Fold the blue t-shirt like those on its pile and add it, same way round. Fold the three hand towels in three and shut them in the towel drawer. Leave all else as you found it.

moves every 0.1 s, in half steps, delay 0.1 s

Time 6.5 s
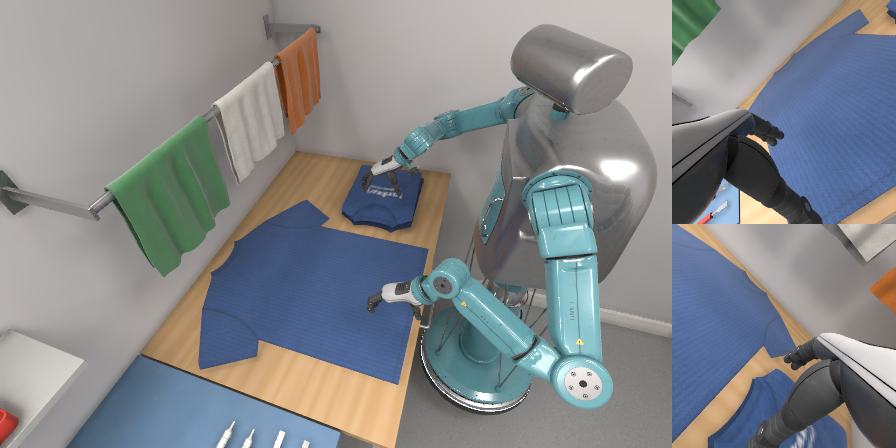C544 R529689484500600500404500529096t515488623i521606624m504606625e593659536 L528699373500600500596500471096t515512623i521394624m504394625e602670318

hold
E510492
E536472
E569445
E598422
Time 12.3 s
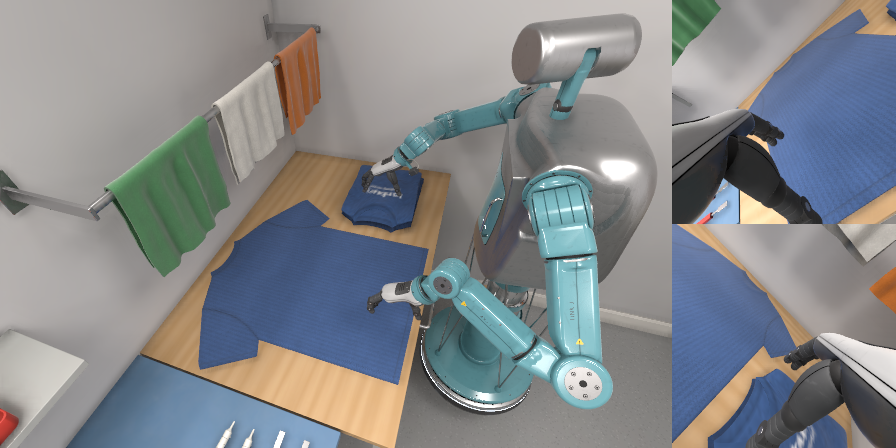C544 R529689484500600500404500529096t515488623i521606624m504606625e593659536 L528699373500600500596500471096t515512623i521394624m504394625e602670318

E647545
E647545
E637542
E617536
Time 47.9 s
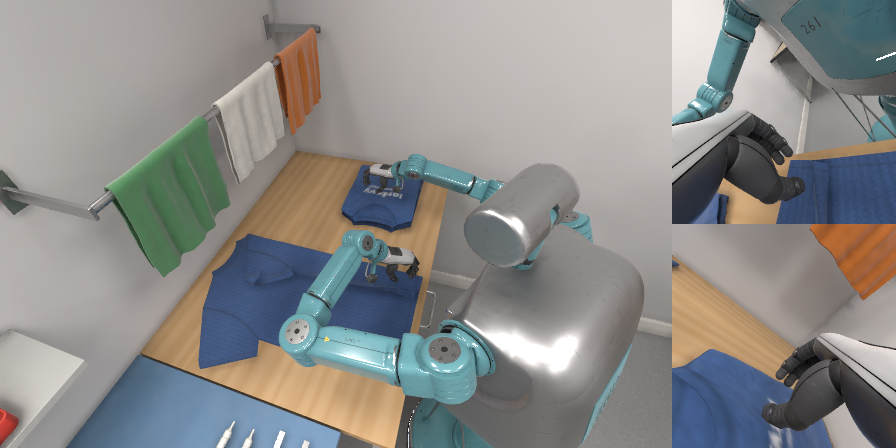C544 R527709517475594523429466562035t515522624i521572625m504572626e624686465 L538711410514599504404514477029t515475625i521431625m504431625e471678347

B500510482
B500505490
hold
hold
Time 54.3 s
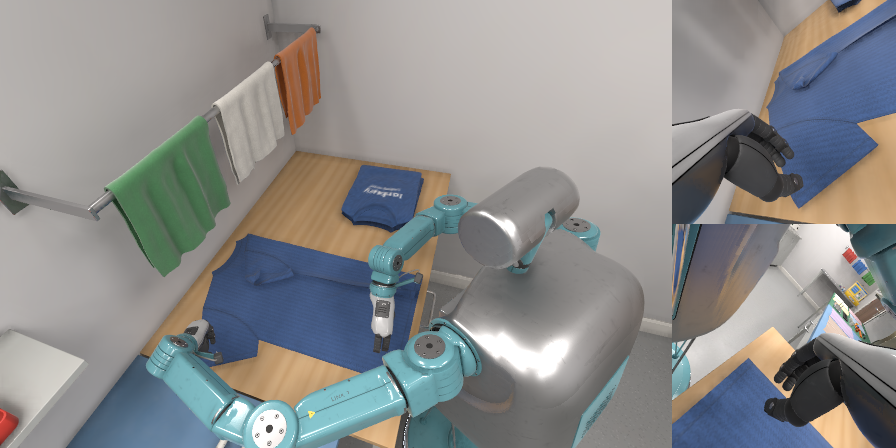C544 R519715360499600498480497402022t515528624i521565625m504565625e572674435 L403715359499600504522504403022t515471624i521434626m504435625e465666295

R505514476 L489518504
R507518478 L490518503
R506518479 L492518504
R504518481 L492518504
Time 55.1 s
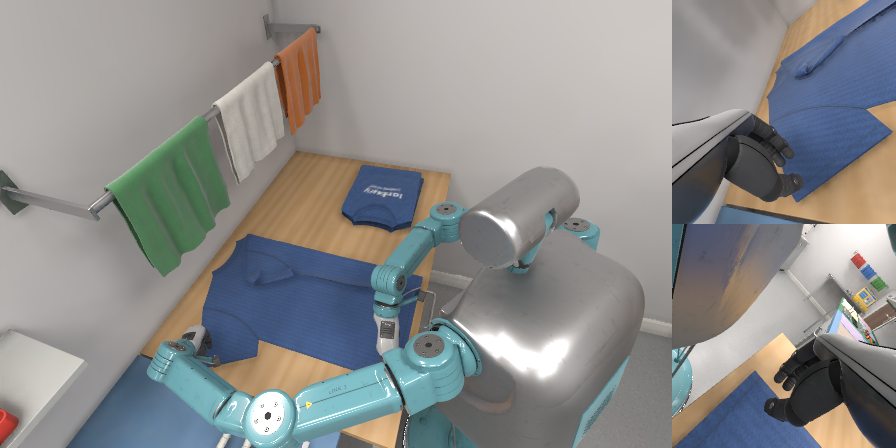C544 R522723351500600497482497402022t515528624i521565625m504565625e570679430 L399723361500600504524504403022t515471624i521434626m504435625e464669301

R506520489 L496518502
R504518491 L496518502
R504516491 L497518500
R506516492 L497516500
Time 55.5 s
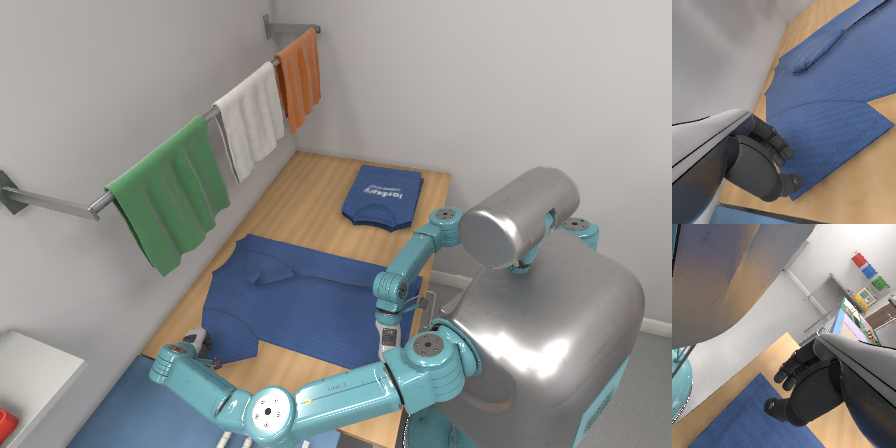C544 R523727349499600497482497402022t515528624i521565625m504565625e570681429 L398727361499600504524504403022t515471624i521434626m504435625e463671302

R506516495 L497516500
R504514498e504518495 L500514500
R501510498 L500508500
hold
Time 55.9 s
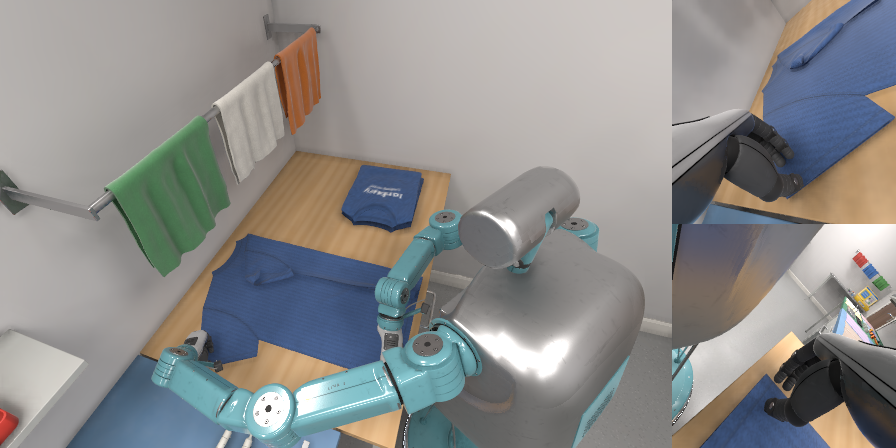C544 R524730348500600497482497402022t515528624i521565625m504565625e571684428 L398730361499600504524504403022t515471624i521434626m504435625e463672303

R500500500 L500500500
hold
hold
R500502500 L500504500
R500506500 L499506502
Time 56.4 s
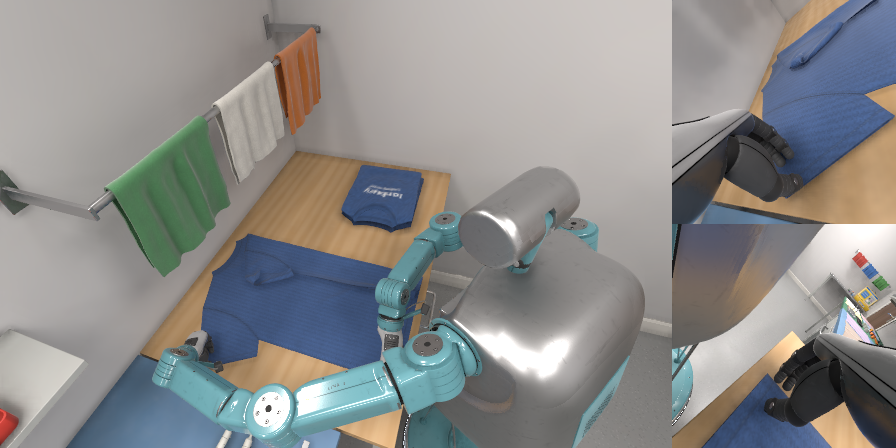C544 R524730348499600497482497402022t515528624i521565625m504565625e571684428 L398731361499600504524504403022t515471624i521434626m504435625e463672303

R500510500 L500508503
R500510500e504520495 L500510503
R500510500e506524492 L500510503
R500508500e505520494 L499508502
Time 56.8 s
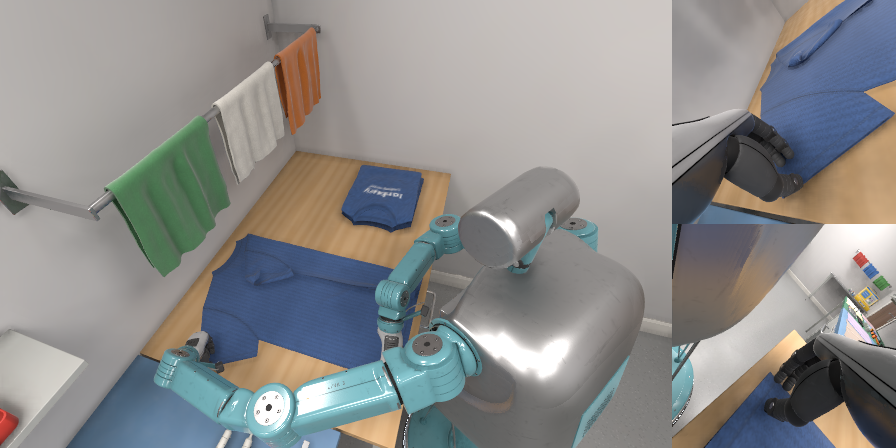C544 R524732347500600497482497402022t515528624i521565625m504565625e572688427 L398732361499600504524504403022t515471624i521434626m504435625e463673304

R500506500e502512497 L499506502
hold
hold
hold
R500506503t500503500i500498500m500497500 L500506503t500497500i500503500m500503500
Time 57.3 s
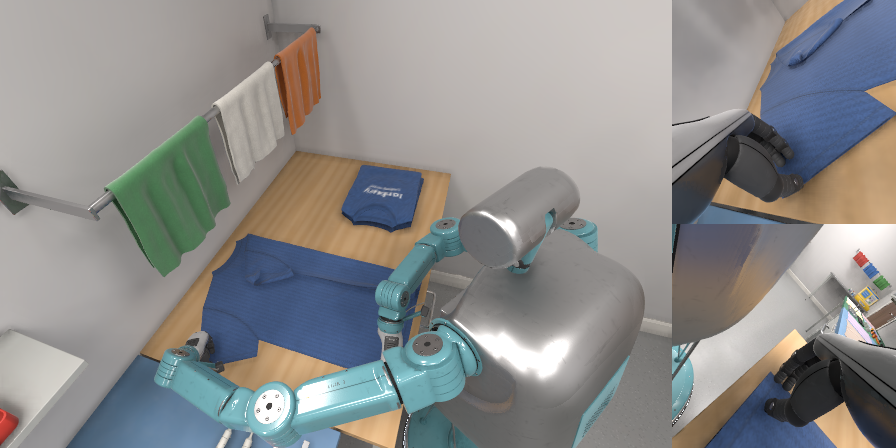C544 R524732347500600497482497402022t515528624i521565625m504565625e572689427 L398732362499600504524504403022t515472624i521434626m504435625e463674305

R501506506t500505500i500495500m500495500 L499506504t500494500i500505500m500505500
R500506507 L498506506i500506500m500505500
R500506507t500504500i500495500m500495500 L498506506t500495500i500506500m500505500
R500506507t500504500i500495500m500495500 L498504506t500495500i500506500m500505500
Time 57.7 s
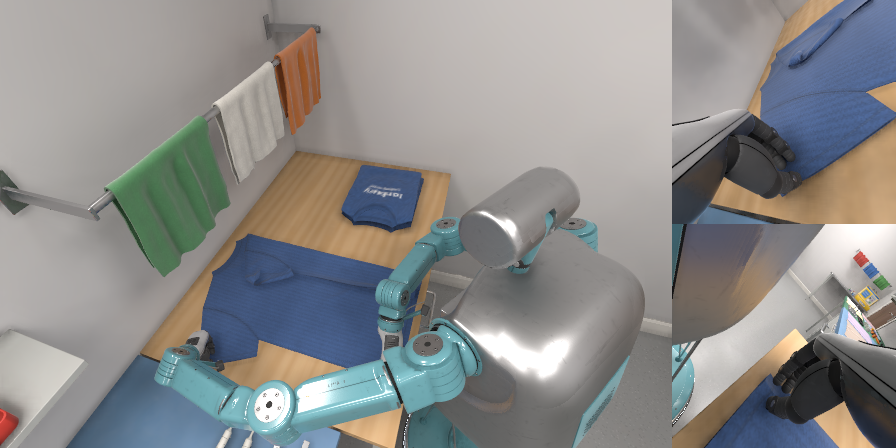C544 R524732348499600497482497402014t515532624i521561625m504561625e572689428 L397732362499600504524504403013t515467624i521440626m504440625e463674306

R500504507i500495500m500495500 L498504506i500506500m500505500
R500504507t500503500i500495500m500495500 L498504506t501495500i500506500m500505500
R501504506t500503501i500494500m500495500 L498504506t501495500i500507500m500506500
Rt500503501i500494500m500494500 Lt500495500i500507499m500506500
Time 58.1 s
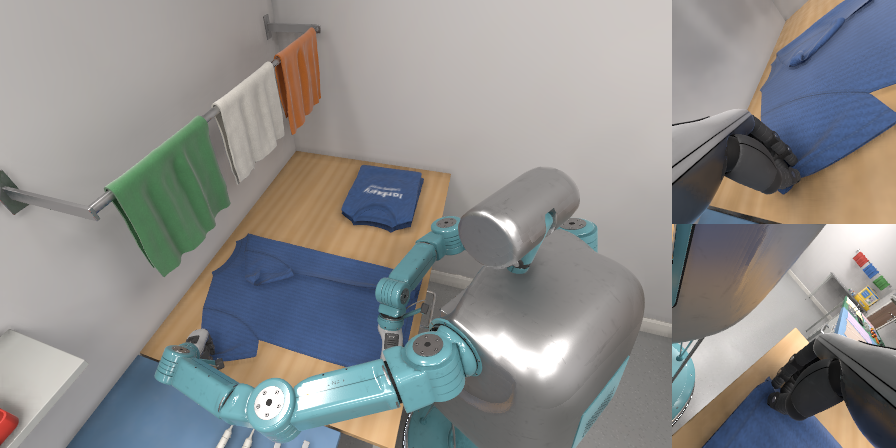C544 R524732350499600497482497402003t515537624i521555626m504555626e573689429 L397732364499600504524504403002t515463625i521447626m504446626e463674307

Rt500503500i500494499m500494499 Lt500494499i500507498m500506499
R499506502t500505500i500493498m500494499 Lt500496499i499504499m500502499
Rt500506499m500494499 Lt502481494i498513495m501506497
Rt500509497i499493497m500497498 Lt504468486i497521490m501510494
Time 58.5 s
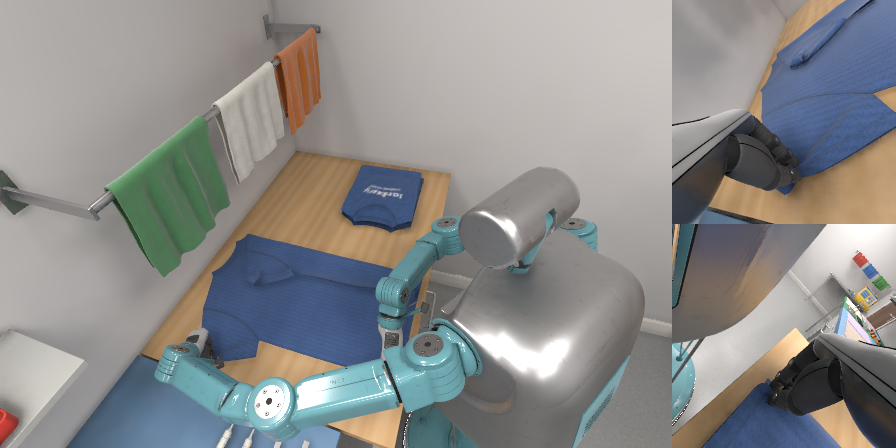C544 R524732350499600497482497402000t516538625i522552626m504550626e573689429 L397732364499600504524505403000t515463625i521449626m504449626e463674307

Rt502524490i497482492m501492495 Lt506459478i496528485m501514492
Rt504536481i496474487m501488493
Rt505539479i496472485m501487493
Lt505459478
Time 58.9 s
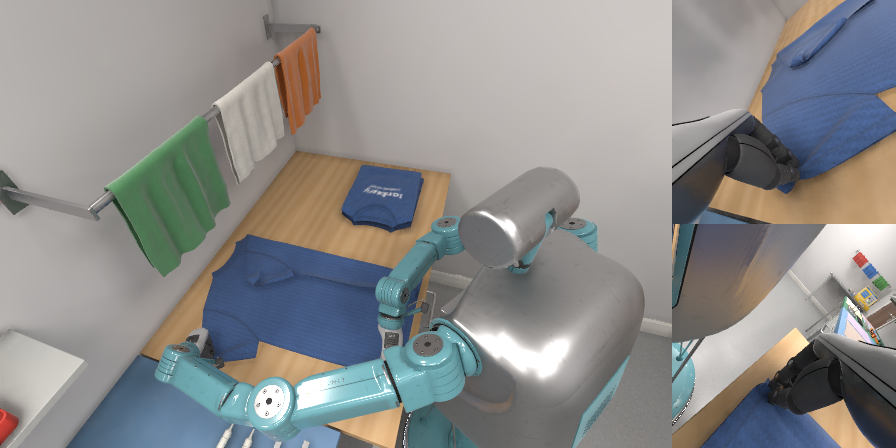C544 R524732350499600497482497402000t516539625i523550626m506548625e573689429 L397732364499600505524505403000t515462625i522450626m505450625e463674307

hold
L500504500
R499502502i496472485 L500500500
R499498502 L499494502
R499494502497498500500t505539478 L499486502t506459477m501514492
R500492503 L500480503
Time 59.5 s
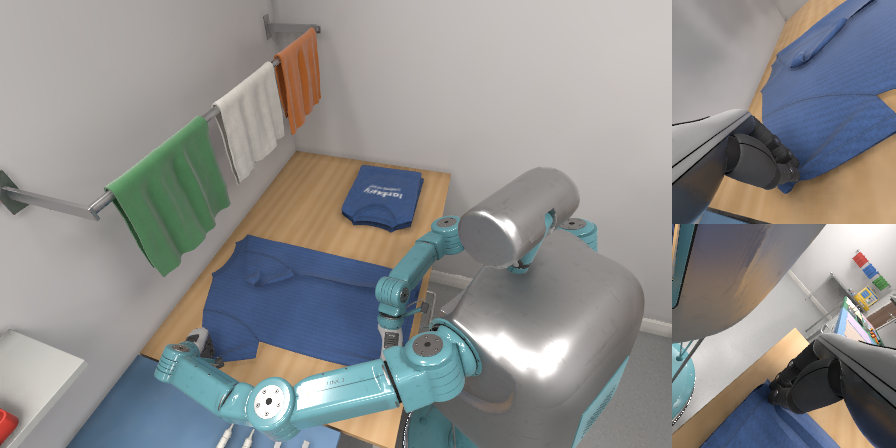C544 R524732350499600497482497402000t515543624i521548625m505544623e573689429 L397731364499600504524504403000t515462625i522451625m505450625e463673307

R500488503496500499500t506534481m500491495 L499476504
R500486503 L498474506t507463479
R500486503494500501500 L500472507502498501500
R502486504493500502500t507534480 L502472507
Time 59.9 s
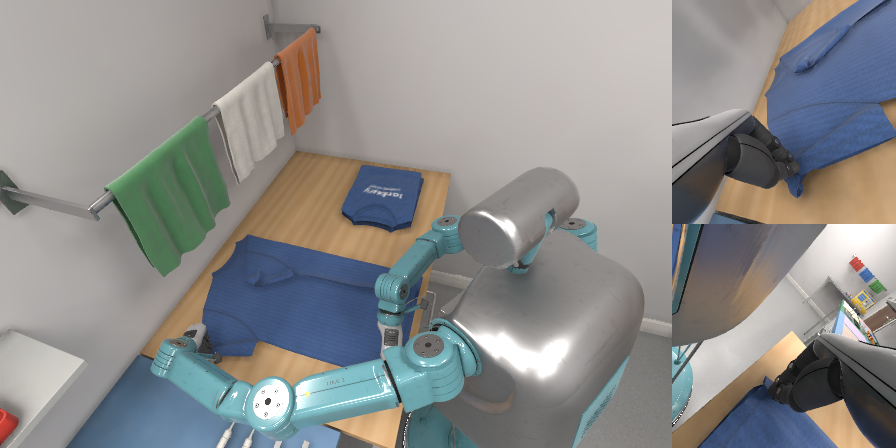C544 R524729350500600495483495402000t513545623i521544623m505545623e573689430 L397727365499600504524505403000t512454623i521457623m501449627e463672307

R502488507494500501500 L504472508502496501500t508467481
R502488507494500501500t502497501i500507502m499506502 L504474511504494501500
R501490506494500501500 L504476511504494501500m504516491
R502492507494500501500 L504476511504494501500
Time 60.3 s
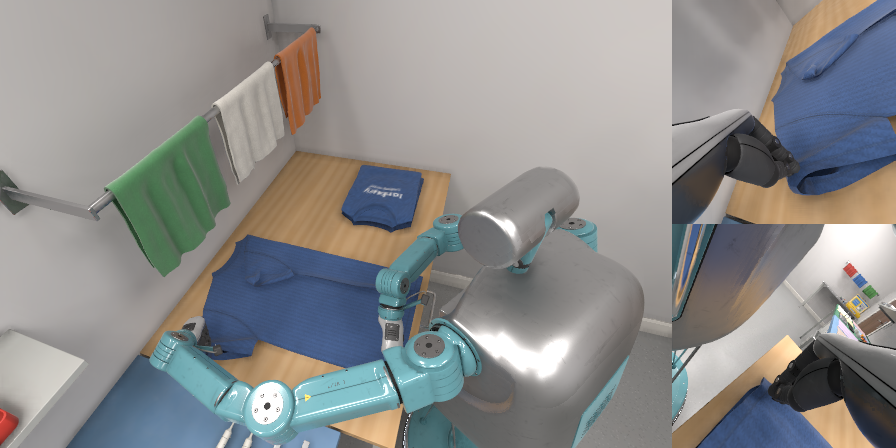C544 R525726351498599490483490402000t513545623i521545624m504545623e575689432 L397721367498600506527506404000t512453622i521457623m501448627e463670304

R502492507t503515493i499489495m500497499 L504480511
R502494504497500500500t502512494i499490496m500498499 L504484508502496501500
R500498503497500500500t501503498i499496499m499501501 L502490504
Rt500496500i499501500m499503501
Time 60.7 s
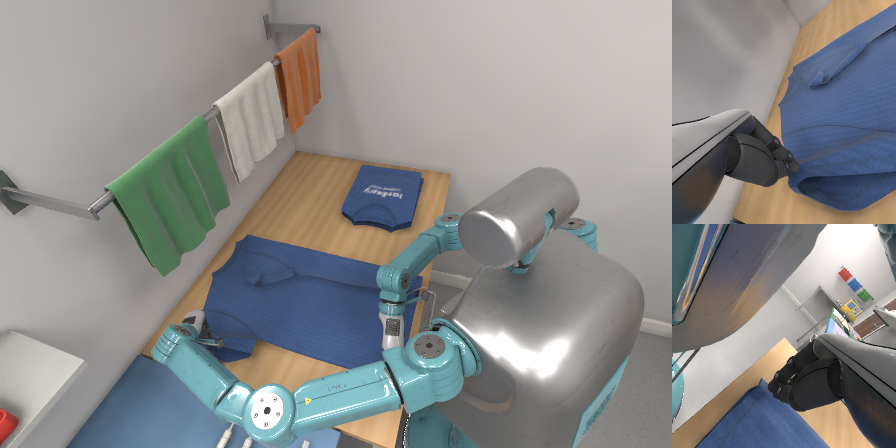C544 R525725353498599487483487402000t514548622i523548625m503548624e577690434 L398716369497600508531509405000t512452622i521456623m503448627e463668302

Ri500501500
R500500500i500501500
Rm500503502
hold
Rt500498500
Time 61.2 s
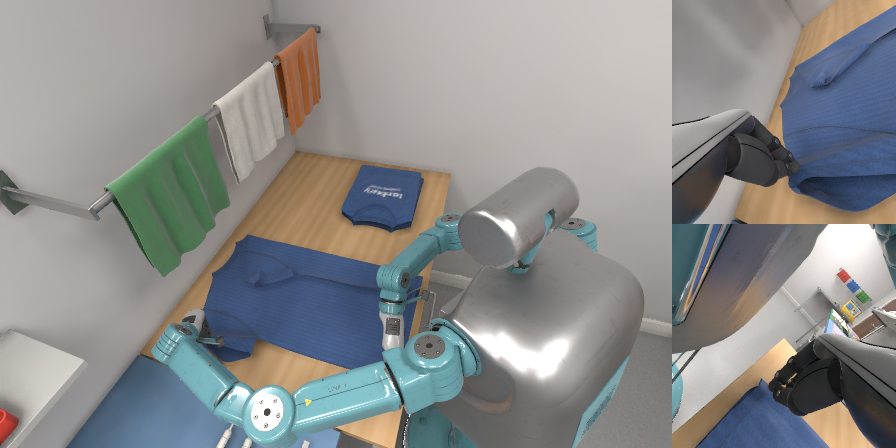C544 R525725353498599486483486402000t513544622i523550625m503551626e577690434 L398716369497600508531509405000t512452622i521456623m503448627e463668302

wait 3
R499500502502498501500t500498501i501501501m499501500
R497502500503496500500t500489502i501509502m498509501
R497502500504494498500t500477502i502520502m499518501
R497502500506494499500t501475501i500523500m499524500
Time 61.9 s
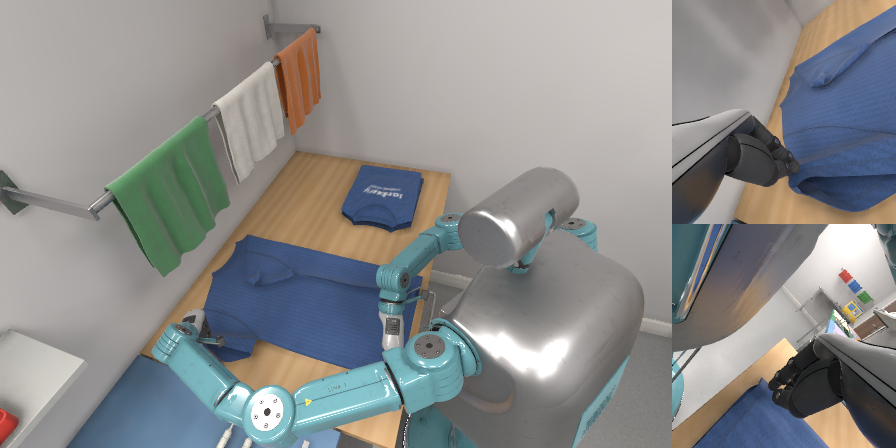C544 R525725353498599487484487402000t513541622i524554627m502554626e576690433 L398716369497600508531509405000t512452622i521456623m503448627e463668302

R497504500504492501500i500519498m501517499
R497504500506492499500t501491500i498511498m502509499
R496506502506492499500i498504499
R496506502506490499500t501499501
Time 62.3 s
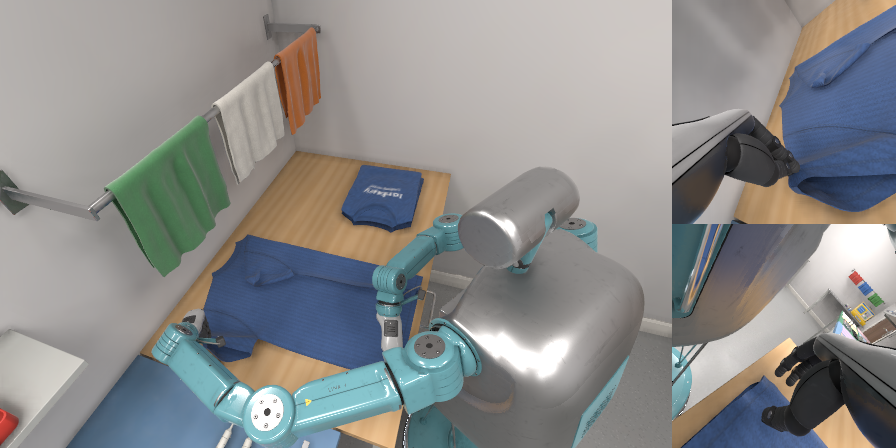C544 R524726353499600491490491401045t514517624i523577626m503576626e574688431 L398716369497600508531509405000t512452622i521456623m503448627e463668302

R497506500506490499500
R497506500507490500500
R498508499507492500500t501502500i499499499m501500499
R500510500506494499500
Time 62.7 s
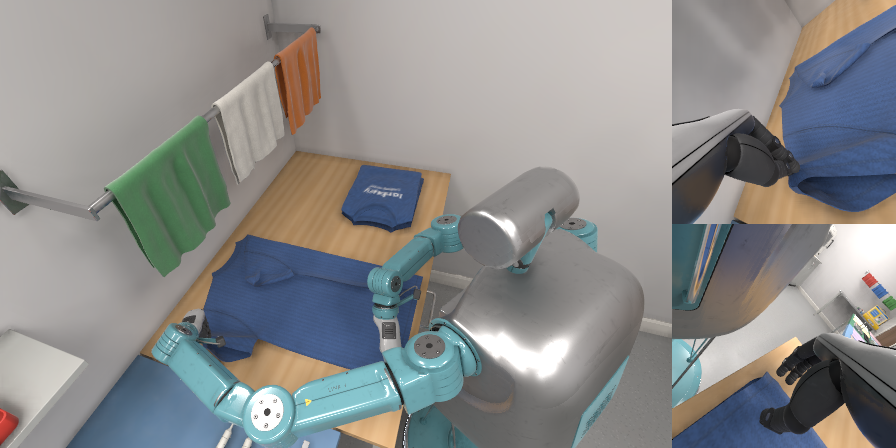C544 R523727354500600496498496400046t514516624i522577626m503577626e572687428 L398716369497600508531509405000t512452622i521456623m503448627e463668302

R500510500
R500510500500498500500
R500510500
R500510500
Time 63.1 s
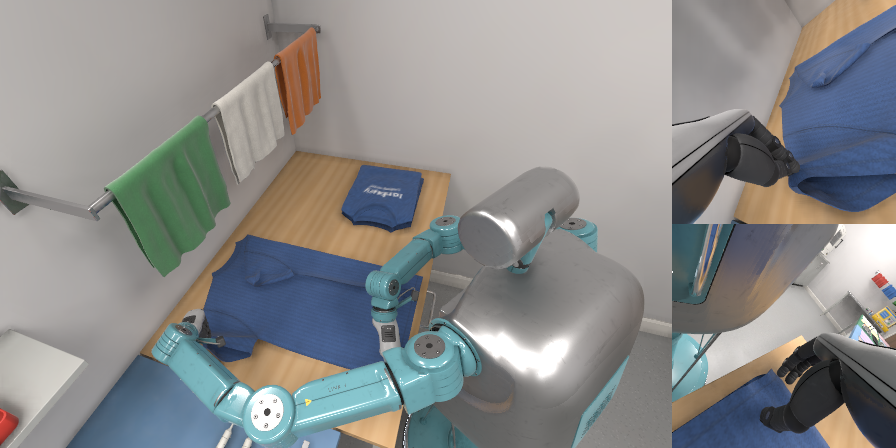C544 R523729354500600498500498400044t515517624i521576625m504577625e571687427 L398716369497600508531509405000t512452622i521456623m503448627e463668302

R500510500
R500510500
R500510500
R500508500
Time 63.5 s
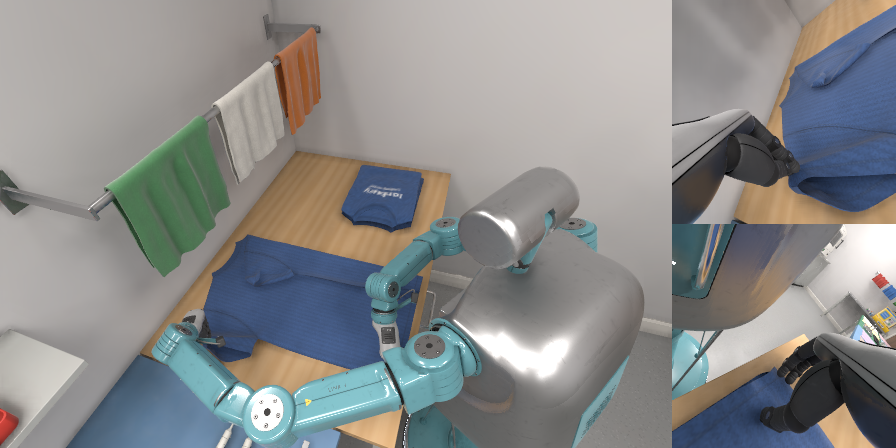C544 R523731354500600498500498400044t515517624i521576625m504577625e572689427 L398716369497600508531509405000t512452622i521456623m503448627e463668302

R500508500
R500508500
hold
hold
hold
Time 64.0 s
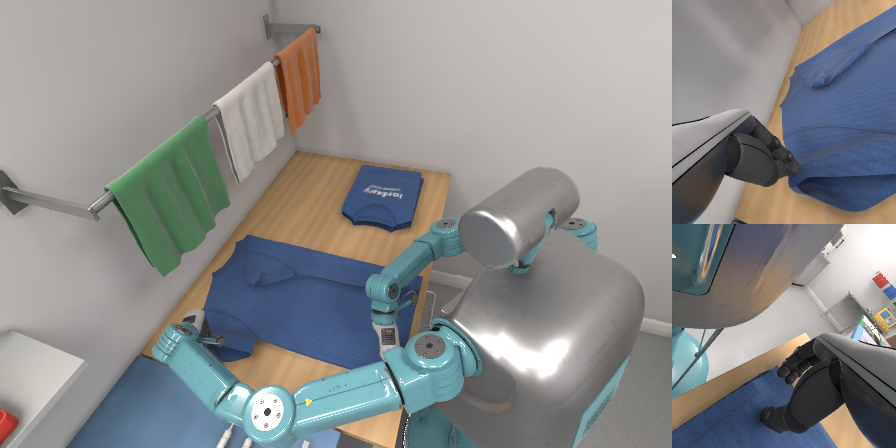C544 R523732353500600498500498400044t515517624i521576625m504577625e572689427 L398716369497600508531509405000t512452622i521456623m503448627e463668302

R500506503t500504500i500496500m500496500
R499506504
R500506507t500504500i500496500m500496500
R500506507t500504500i500496500m500496500
R500506507m500496500
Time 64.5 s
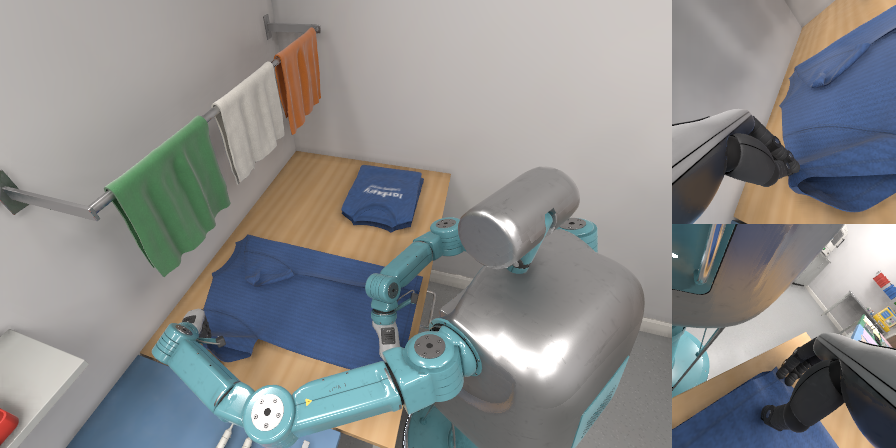C544 R523732354500600498500498400036t515521624i521572625m504573625e572689428 L398716369497600508531509405000t512452622i521456623m503448627e463668302

R500506507t500503500i500496500m500496500
R500506507t500503500i500496500m500496500
R501506506t500503500m500496500
R502506507i500496500m500496500
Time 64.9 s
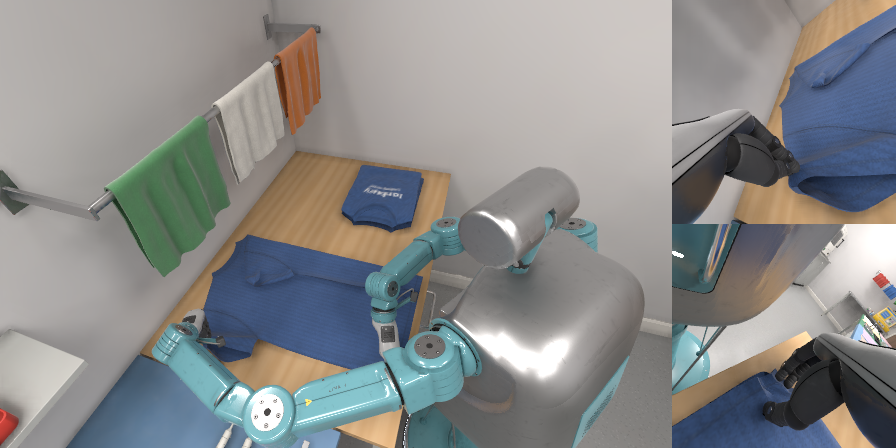C544 R523732355500600498500498400029t516524624i521568625m504568625e572689428 L398716369497600508531509405000t512452622i521456623m503448627e463668302

R501506508t500502500i500496500m500496500
R500504507t500502501m500496501
R500504507t500501501i500496500m500496500
R500504507t500502501i500496500m500495500
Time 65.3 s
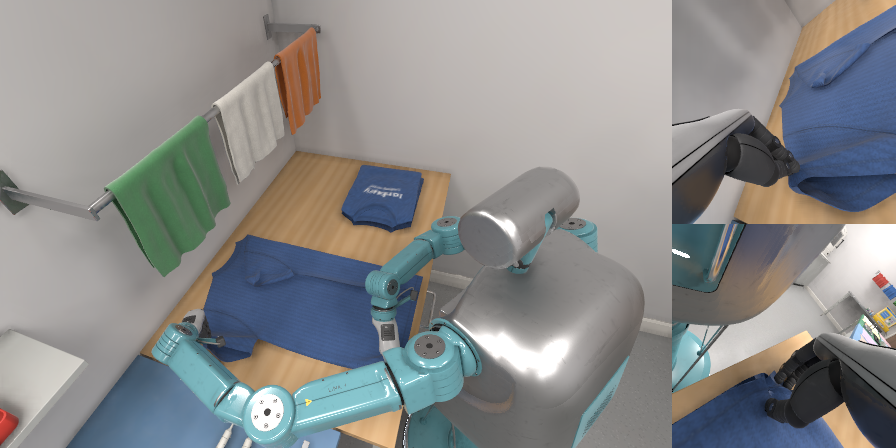C544 R523732357500600498500498400019t515529624i521563625m504563625e573689429 L398716369497600508531509405000t512452622i521456623m503448627e463668302

R501506508t500503501m500495500
R501506508t500503500i500496500m500495500
R501506508t500503500i500496500m500495500
Rt500503500i500496500m500495500
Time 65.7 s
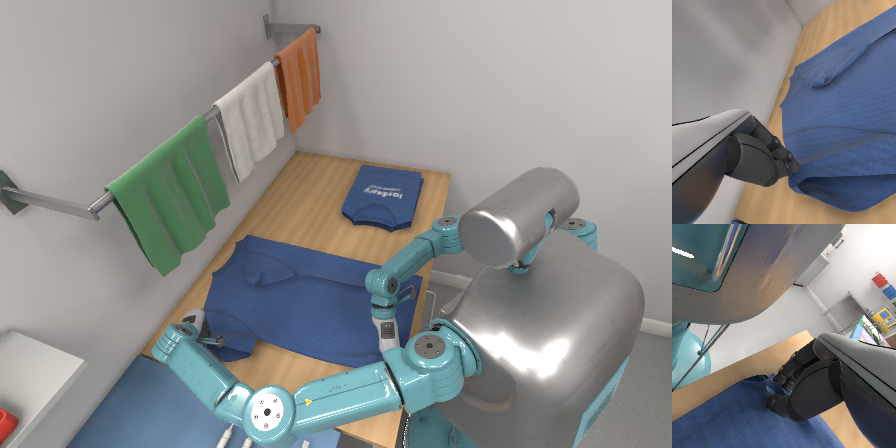C544 R523732358500600497500497400009t515534624i521559625m504557625e574689430 L398716369497600508531509405000t512452622i521456623m503448627e463668302

Ri500495500m500495500
Rt500503501i500495500m500495500
Rt500504500i500495500m500494500
R500506503t500505500i500494500m500494500
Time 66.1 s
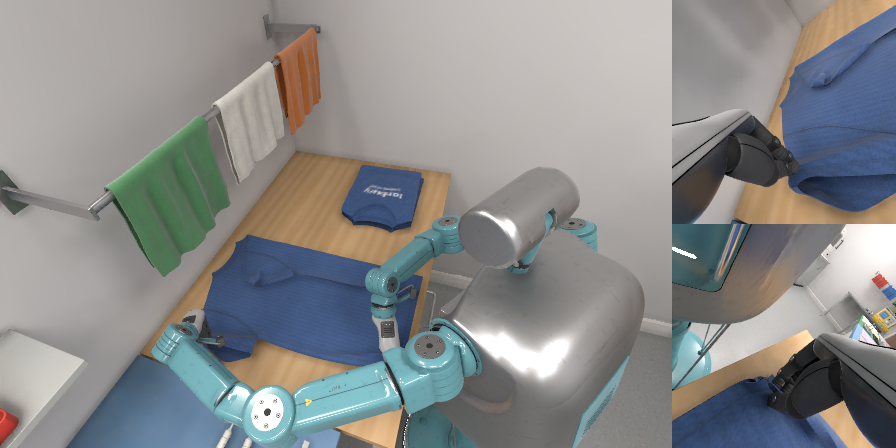C544 R523732358500600497500497400004t515535624i521556626m504553626e574689430 L398716369497600508531509405000t512452622i521456623m503448627e463668302

Rt500501499i500493499m500496499
Ri500492498m500499499
Rt501518494i499488495m500493496
Rt503532487i498481491m501488494
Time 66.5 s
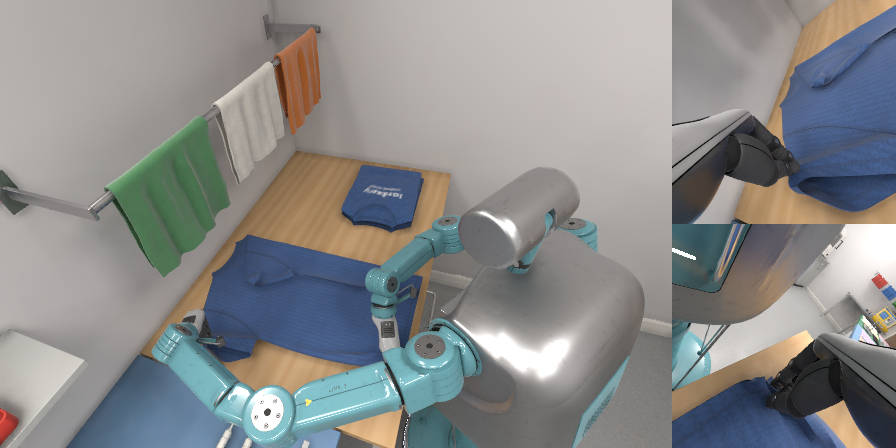C544 R523732358500600497500497400002t516534625i522551626m504551626e574689430 L398716369497600508531509405000t512452622i521456623m503448627e463668302

Rt505542479i497475486m501484492
hold
R500502503498502499500
R502496504496504499500m500484491
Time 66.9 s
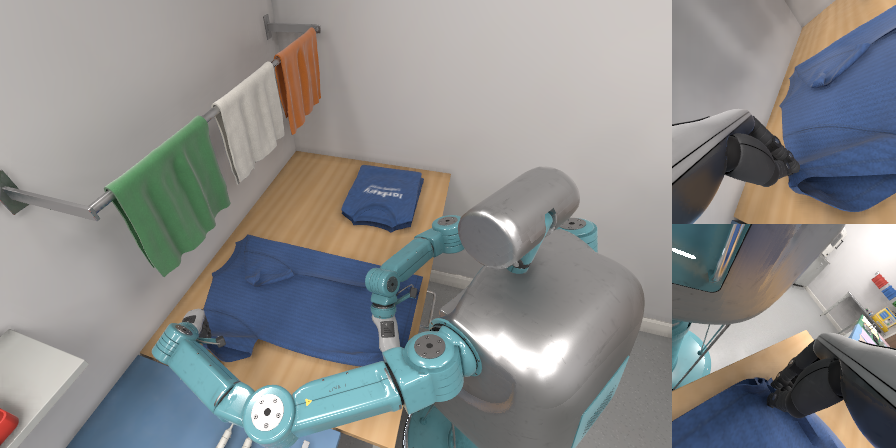C544 R523732358500600497500497400000t516536625i521551626m505551627e574689430 L398716369497600508531509405000t512452622i521456623m503448627e463668302

R504488505493504500500
R504482505492504501500e511496516
R502478504490506500500e508490519
R502478504490506500500e508488519
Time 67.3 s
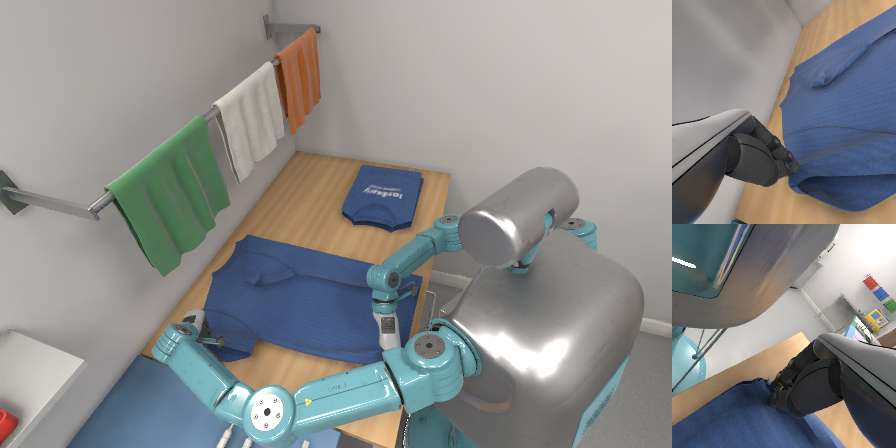C544 R524729359499600492497492400000t515536625i521551626m504551627e576688433 L398716369497600508531509405000t512452622i521456623m503448627e463668302

R502482504493506500500e507488518
R502486504493504500500e506488515
R502492501
hold
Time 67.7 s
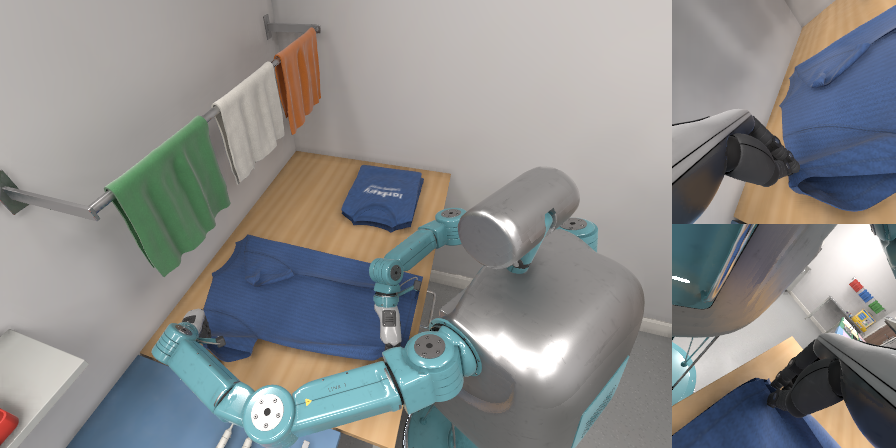C544 R524726359499599487493487401000t515536625i521551626m504551627e577686436 L398716369497600508531509405000t512452622i521456623m503448627e463668302

hold
hold
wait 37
R500498500 L502492504
R500496503497502500500 L502482507503498500500
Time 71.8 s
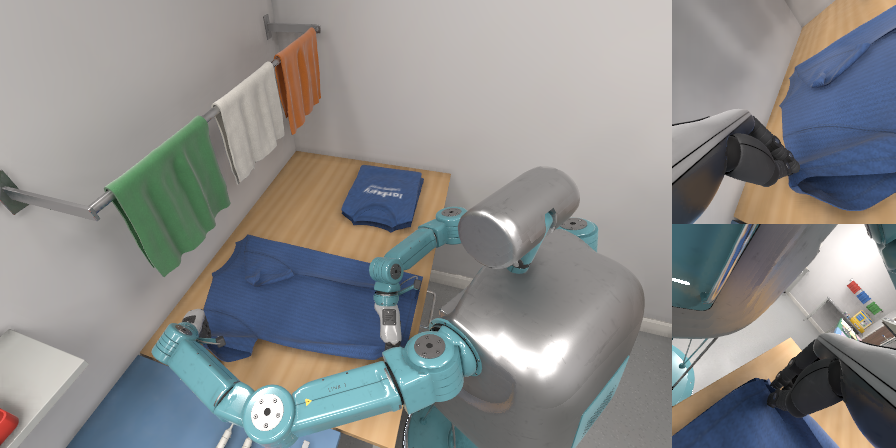C544 R524725360499599486493486401000t515536625i521551626m504551627e577686436 L398716369497600508531509405000t512452622i521457623m503448627e463668302

R500496503 L502476507
R500496503497502500500 L502474507502496501500
R502496501 L503474510502496501500e503486492
R503496502497502500500 L504472511504498501500
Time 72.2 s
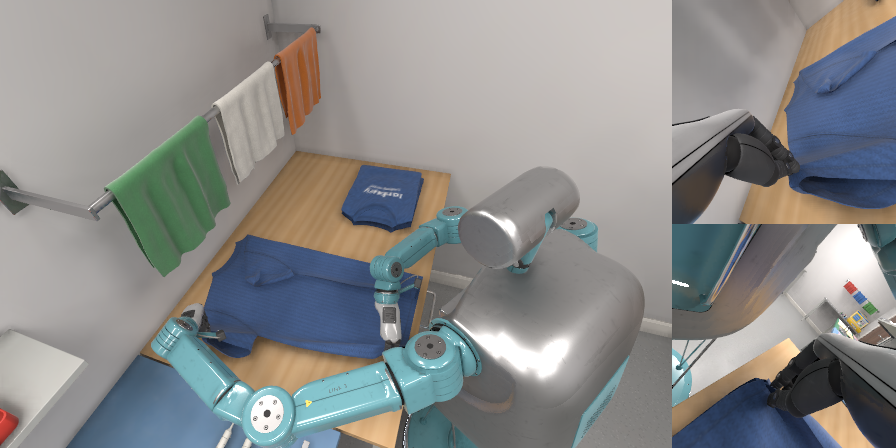C544 R524724360499599484492484402000t515536625i521551626m504551627e578687437 L399710371496599510533511406000t512452622i521457623m503448627e463666301

R502496504 L505472514504498501500
R499496504496502499500e503492510 L506472515504496501500
R501496506e503488512 L506472515
R502496504497502500500e504490511 L506474515502496501500
